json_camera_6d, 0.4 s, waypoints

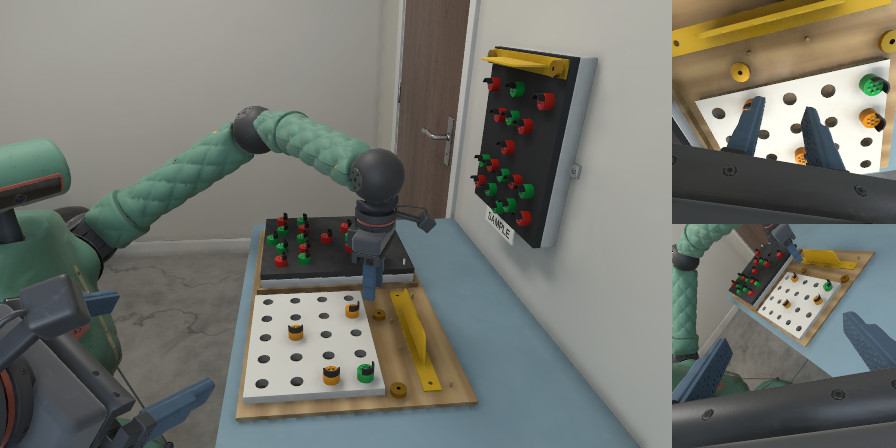R -157 102 381, 34 2 94, 78 55 -29, 110. L 66 112 818, 0 91 41, -35 39 -85, 37. Base. Camera 561, 1 -91 -41
{"right": {"position": [-0.157, 0.102, 0.381], "rotation": [0.521, -0.836, -0.174, 0.782, 0.549, -0.294], "gripper": 0.110}, "left": {"position": [0.066, 0.112, 0.818], "rotation": [0.936, 0.145, -0.319, -0.351, 0.387, -0.853], "gripper": 0.037}, "base": [0.000, 0.000, 0.000]}

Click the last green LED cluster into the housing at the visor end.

{"right": {"position": [-0.157, 0.102, 0.381], "rotation": [0.521, -0.835, -0.175, 0.782, 0.549, -0.294], "gripper": 0.110}, "left": {"position": [0.052, 0.161, 0.733], "rotation": [0.848, 0.222, -0.481, -0.530, 0.345, -0.775], "gripper": 0.037}, "base": [0.000, 0.000, 0.000]}
